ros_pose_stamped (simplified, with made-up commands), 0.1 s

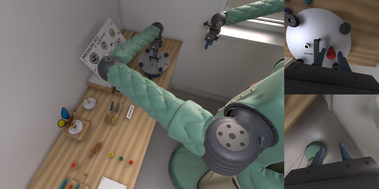R 587 -445 177, 0 1 -100, 13 -99 -1, 45. L 804 -128 142, 0 0 -100, 46 -89 0, 40. Base. Camera 126 475 1073, 42 -28 -86, -61 -79 -4
right_pose: {position: {x: 0.5873, y: -0.4453, z: 0.1767}, orientation: {x: -0.998, y: -0.064, z: 0.000, w: 0.003}}
right_gripper: {position: 0.0453}
left_pose: {position: {x: 0.8037, y: -0.1282, z: 0.1415}, orientation: {x: -0.971, y: -0.238, z: 0.001, w: 0.002}}
left_gripper: {position: 0.0400}
base: {forward: 0.0000, left: 0.0000, turn_left: 0.000}

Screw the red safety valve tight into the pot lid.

right_pose: {position: {x: 0.5873, y: -0.4454, z: 0.1767}, orientation: {x: -0.998, y: -0.064, z: 0.000, w: 0.003}}
left_pose: {position: {x: 0.8034, y: -0.1282, z: 0.1417}, orientation: {x: -0.888, y: -0.459, z: 0.001, w: 0.000}}
